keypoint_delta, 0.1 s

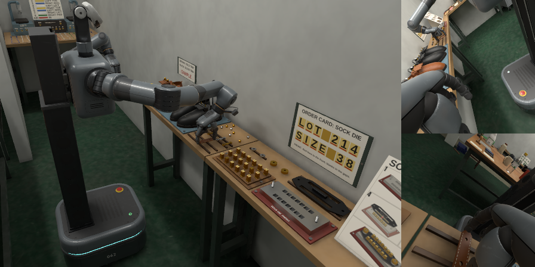R 45 689 1219, -1 100 0, -93 -1 -37, 45, tips 16 4 124, 27 88 125, 6 44 65, -13 41 58. L -527 609 1832, 2 100 1, -64 0 77, 45, tips 17 -4 124, 27 -88 125, 6 -44 75, -13 -40 66. Base. Camera 1485, 2 48 88, 100 -3 0

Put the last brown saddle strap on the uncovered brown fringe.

R478485527487500489511500509t502517500i499484499m500501499r500501499 L500500500503500497497500504t500500500i500500500m500500500r500500500 B500500500
